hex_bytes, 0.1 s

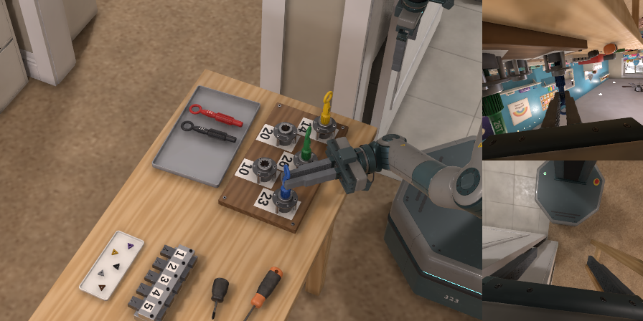R 459 1571 1637, 0 100 0, -43 0 -90, 128. L 109 1453 1094, -95 -1 -32, 32 0 -95, 12. Camera 2353, 0 78 62, 100 0 0

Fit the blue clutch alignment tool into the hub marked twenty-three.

8008008008008008000008007FF800800800800974
